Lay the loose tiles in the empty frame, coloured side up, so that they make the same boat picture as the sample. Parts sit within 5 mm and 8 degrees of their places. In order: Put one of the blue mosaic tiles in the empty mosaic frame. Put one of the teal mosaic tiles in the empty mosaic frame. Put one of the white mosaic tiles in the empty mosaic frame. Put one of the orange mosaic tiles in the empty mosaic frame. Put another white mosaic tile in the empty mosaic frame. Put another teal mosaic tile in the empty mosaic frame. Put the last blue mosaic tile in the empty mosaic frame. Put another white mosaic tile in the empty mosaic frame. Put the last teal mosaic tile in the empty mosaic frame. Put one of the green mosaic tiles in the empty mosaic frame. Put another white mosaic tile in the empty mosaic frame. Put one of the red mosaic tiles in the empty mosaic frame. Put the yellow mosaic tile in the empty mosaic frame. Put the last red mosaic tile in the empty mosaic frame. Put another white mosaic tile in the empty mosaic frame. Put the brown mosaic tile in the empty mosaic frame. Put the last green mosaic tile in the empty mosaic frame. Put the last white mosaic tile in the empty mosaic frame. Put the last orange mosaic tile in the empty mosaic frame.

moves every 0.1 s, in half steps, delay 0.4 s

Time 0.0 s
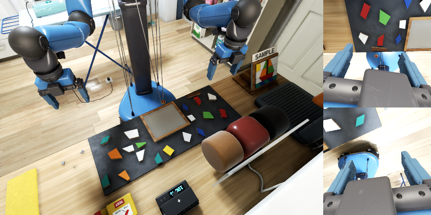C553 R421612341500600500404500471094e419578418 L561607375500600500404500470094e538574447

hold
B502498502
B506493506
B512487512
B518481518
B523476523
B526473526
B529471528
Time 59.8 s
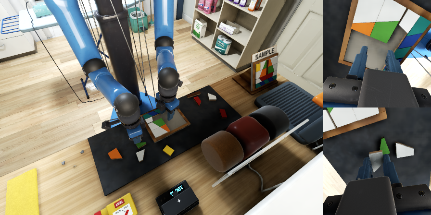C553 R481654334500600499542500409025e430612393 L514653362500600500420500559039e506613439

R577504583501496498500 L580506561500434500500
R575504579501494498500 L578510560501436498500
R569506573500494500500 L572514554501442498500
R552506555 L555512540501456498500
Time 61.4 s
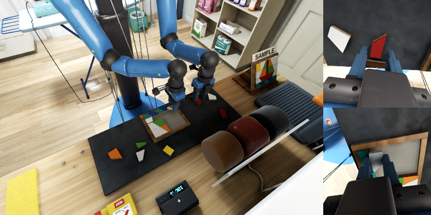C553 R516655371500600500549500413025e444610402 L550658388500600500408500462039e511617456

R501504498 L500504500
R501508498 L500512500
R500512500 L500518500
R497514501 L500518500
R499512502 L500516500
R500510500 L499512502
R501506503 L499508502
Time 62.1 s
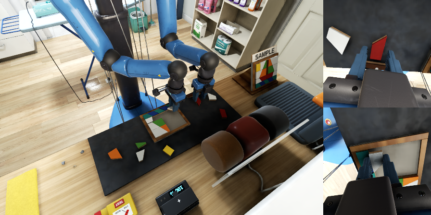C553 R516657371500600500549500413025e444610402 L550660388500600500408500462039e511617456

R500502504
hold
hold
R500500500500500500514 L500500500500500500481
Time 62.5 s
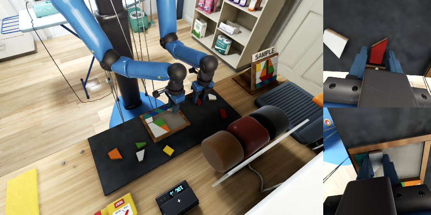C553 R516660371500600500549500413025e443610402 L550663388500600500408500462039e510617457

R500500500500500500507
hold
L500498500
hold
hold
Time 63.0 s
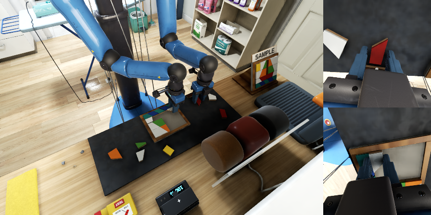C553 R516660371500600500549500413025e443610402 L550663388500600500408500462038e510617457

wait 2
R499488502 L500484500
R498476499500500500521 L498470499500498500500
R498472484500496500500 L485464493500484500500
R497474465500492500500 L471466486500468500500
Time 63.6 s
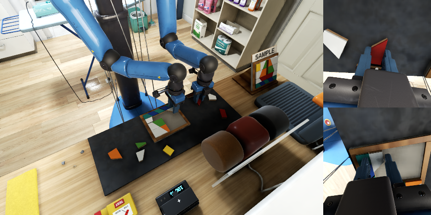C553 R516660371500600500549500413032e443610402 L550663388500600500408500462025e510617456

R493484436500486500500 L451474473500444500500
R489496414500482500500 L432484461500422500500
R488500404500480500500 L423492457499412502500
R487500401500478500500 L420498458499410502500
